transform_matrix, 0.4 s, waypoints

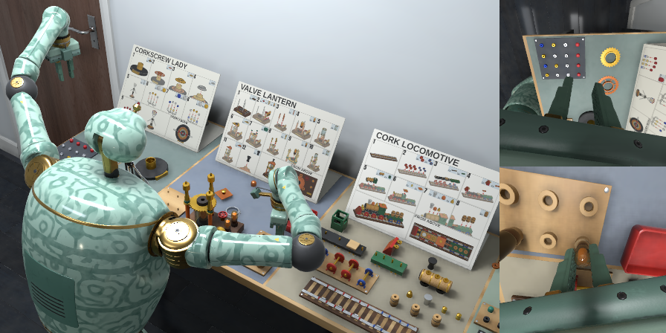R 470 -335 51, -1 0 -100, 94 35 -1, 19. L 516 579 284, -1 0 -100, 97 -26 -1, 28. Base. Camera -683 -953 1299, 67 43 -60, 55 -84 2
right matrix: -0.351 0.936 -0.005 0.470 0.936 0.351 -0.004 -0.335 -0.002 -0.007 -1.000 0.051; gripper: 0.019
left matrix: 0.260 0.966 -0.010 0.516 0.966 -0.260 0.004 0.579 0.002 -0.011 -1.000 0.284; gripper: 0.028
base: 0.000 0.000 0.000

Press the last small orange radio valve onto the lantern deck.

right matrix: -0.341 0.940 -0.002 0.470 0.940 0.341 -0.005 -0.335 -0.004 -0.003 -1.000 0.071; gripper: 0.000
left matrix: 0.260 0.966 -0.010 0.516 0.966 -0.260 0.004 0.578 0.002 -0.011 -1.000 0.284
base: 0.000 0.001 0.000
